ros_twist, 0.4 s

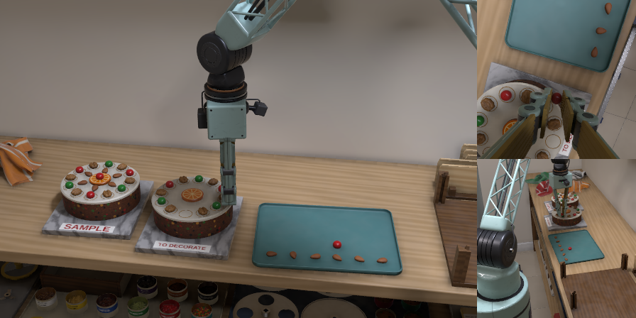R 428 692 125, 0 -2 -100, -99 -17 1, 17. Camera -780 504 883, 87 12 -48, 14 -99 0

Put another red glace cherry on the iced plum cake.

twist: {linear: {x: -0.047, y: 0.186, z: 0.015}, angular: {x: 0.00, y: 0.00, z: 0.00}}
gripper: {position: 0.014}
